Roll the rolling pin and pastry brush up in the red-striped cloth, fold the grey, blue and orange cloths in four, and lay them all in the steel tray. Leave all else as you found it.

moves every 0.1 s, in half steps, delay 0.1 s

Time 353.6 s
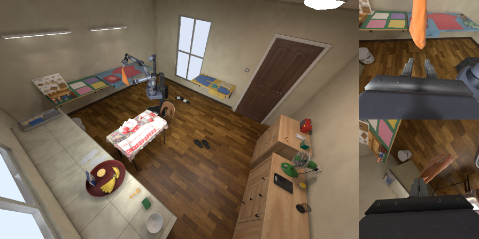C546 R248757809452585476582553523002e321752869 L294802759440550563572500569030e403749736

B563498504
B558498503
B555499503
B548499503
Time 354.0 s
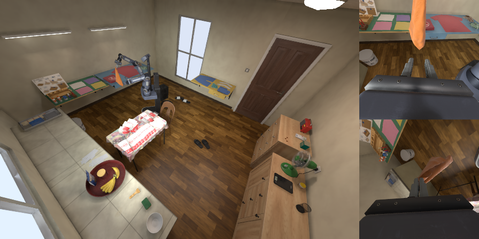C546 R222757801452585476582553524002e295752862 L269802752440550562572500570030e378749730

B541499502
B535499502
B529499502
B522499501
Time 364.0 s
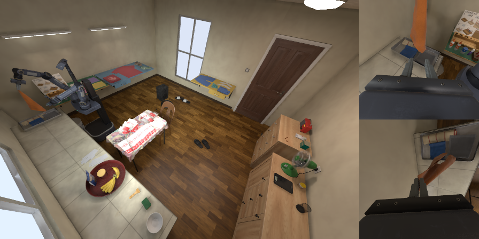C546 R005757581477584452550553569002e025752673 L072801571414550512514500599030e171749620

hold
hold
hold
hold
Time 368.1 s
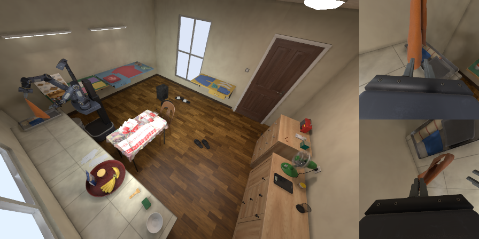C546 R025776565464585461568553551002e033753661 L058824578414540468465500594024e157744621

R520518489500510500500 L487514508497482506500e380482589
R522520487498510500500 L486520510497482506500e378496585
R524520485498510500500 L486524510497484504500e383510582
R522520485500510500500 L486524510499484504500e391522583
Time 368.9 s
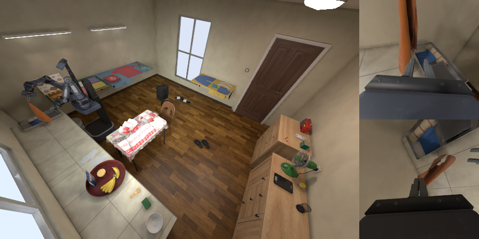C546 R032783560460585465574553542002e037755653 L052831580420534450447500585024e118747651

hold
hold
hold
hold
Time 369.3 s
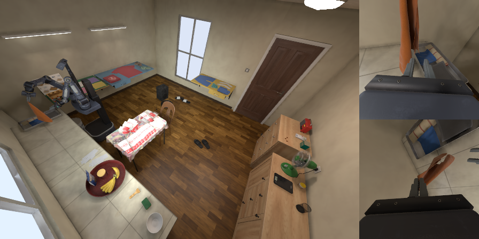C546 R032783560460585465574553542002e037755653 L052831580420534450447500585024e118747651

hold
hold
hold
hold
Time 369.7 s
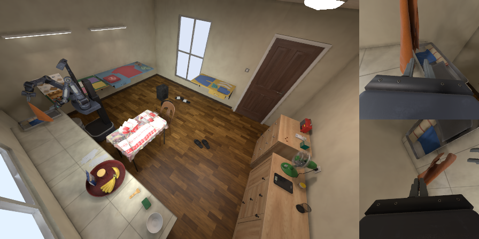C546 R032783560460585465574553542002e037755653 L052831580420534450447500585024e118747651

hold
hold
hold
hold
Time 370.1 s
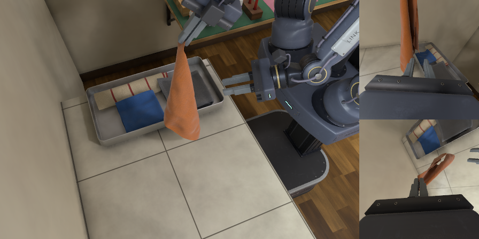C558 R501606369447585493585553495002e556578445 L529654375406534502502500600024e623570398

hold
hold
hold
hold
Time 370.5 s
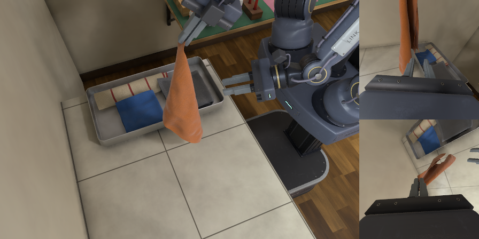C558 R501606369447585493585553495002e556578445 L529654375406534502502500600024e623570398

hold
hold
hold
hold
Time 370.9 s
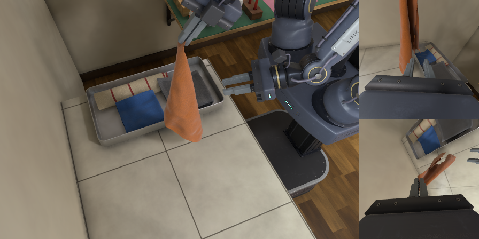C558 R501606369447585493585553495002e556578445 L529654375406534502502500600024e623570398

hold
hold
hold
hold
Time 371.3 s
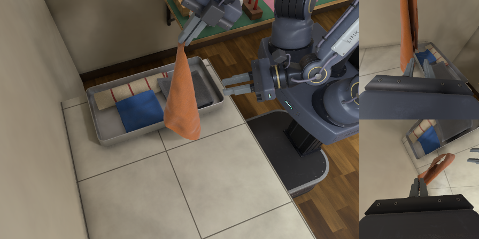C558 R501606369447585493585553495002e556578445 L529654375406534502502500600024e623570398

hold
hold
hold
hold
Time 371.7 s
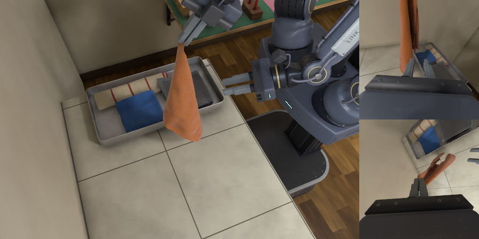C558 R501606369447585493585553495002e556578445 L529654375406534502502500600024e623570398

hold
hold
hold
hold
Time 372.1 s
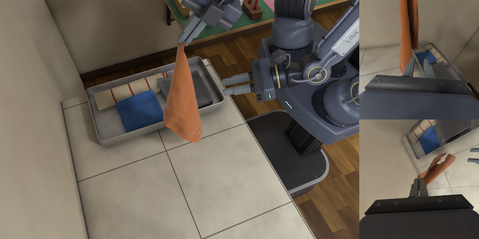C558 R501606369447585493585553495002e556578445 L529654375406534502502500600024e623570398

hold
hold
hold
hold
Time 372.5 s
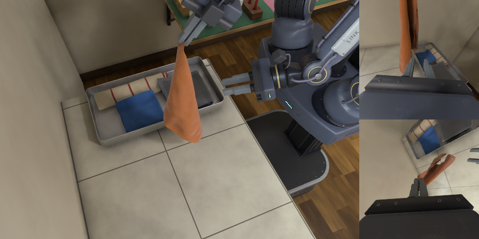C558 R501606369447585493585553495002e556578445 L529654375406534502502500600024e623570398

hold
hold
hold
hold
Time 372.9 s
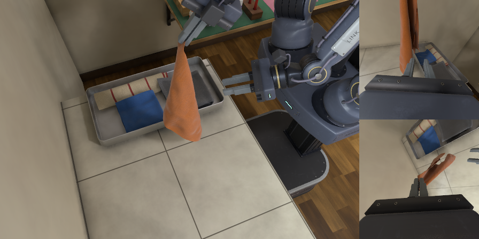C558 R501606369447585493585553495002e556578445 L529654375406534502502500600024e623570398

hold
hold
hold
hold
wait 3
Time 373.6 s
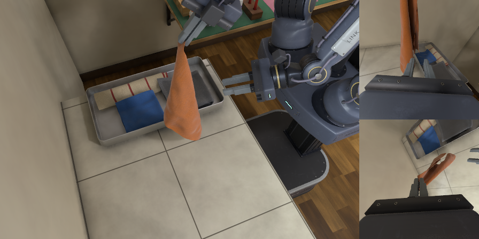C558 R501606369447585493585553495002e556578445 L529654375406534502502500600024e623570398

hold
hold
hold
hold
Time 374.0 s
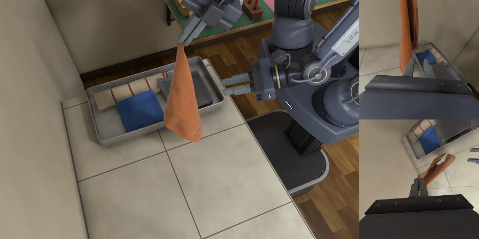C558 R501606369447585493585553495002e556578445 L529654375406534502502500600024e623570398

hold
hold
hold
L478506501
L456514501
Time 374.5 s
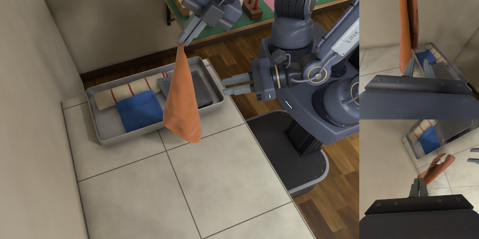C558 R501606369447585493585553495002e556578445 L527655375406534502502500600024e620571399

L448518502
L451518503
L455516503
L459514501
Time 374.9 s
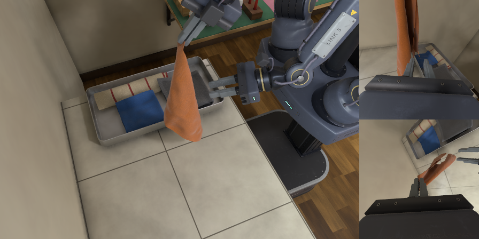C558 R501606369447585493585553495002e556578445 L517659375406534502502500600024e608576403

L463512502
L468510502
L470510501
L473510499
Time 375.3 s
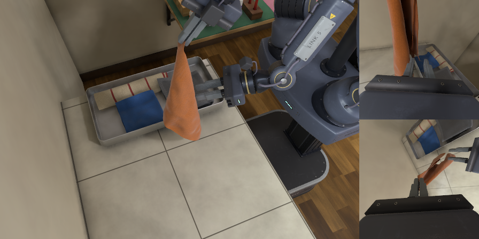C558 R501606369447585493585553495002e557578445 L509661376406534502502500600024e600580405

L474508501
L475508503
L478508501
L483506501
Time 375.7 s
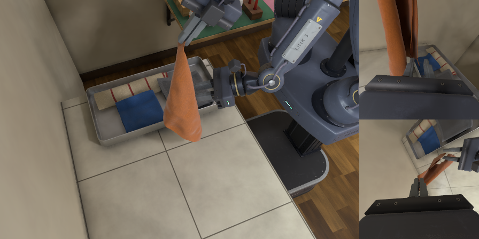C558 R501606369447585493585553495002e557578445 L502664376406534502502500600024e595583406

L487504501
L491502500
hold
hold
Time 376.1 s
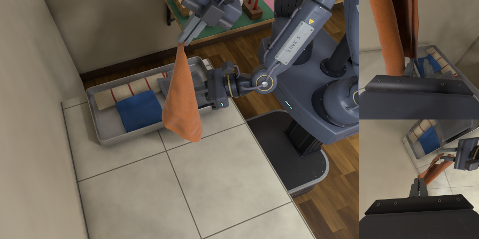C558 R501606369447585493585553495002e557578445 L500665376406534502502500600024e593584406

L503498501500500500476
hold
hold
hold
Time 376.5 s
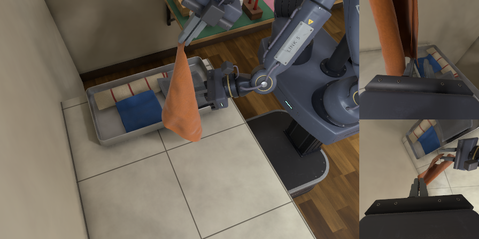C558 R501606369447585493585553495002e557578445 L500665376406534502502500600013e593584406

hold
hold
hold
hold
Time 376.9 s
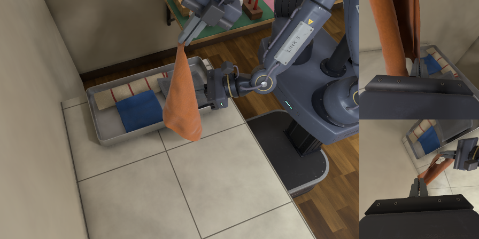C558 R501606369447585493585553495002e557578445 L500665376406534502502500600002e593584406

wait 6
L502498499
hold
hold
hold
Le498506510
Le496520535
Le497534556
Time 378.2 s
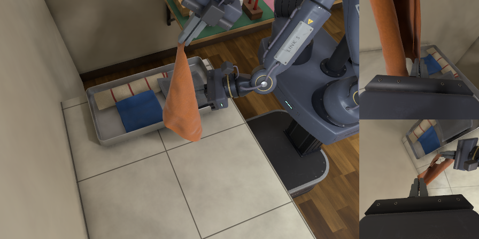C558 R501606369447585493585553495002e557578445 L500665376406534502502499600002e593586409

R503498501 Le498544563
Le499550560
Le497554561
Le496560559
